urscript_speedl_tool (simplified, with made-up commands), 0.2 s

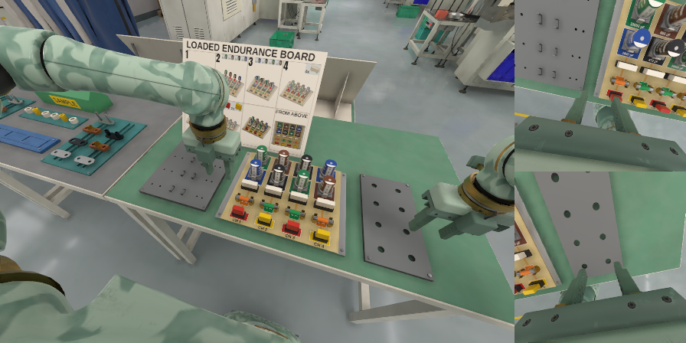R 373 392 170, 0 100 0, 95 0 -30, 49. L -94 361 306, 0 100 0, 96 0 -29, 43. Base. Head 17 50. Camera 495, 0 76 65, 100 0 0

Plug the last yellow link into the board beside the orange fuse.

halt
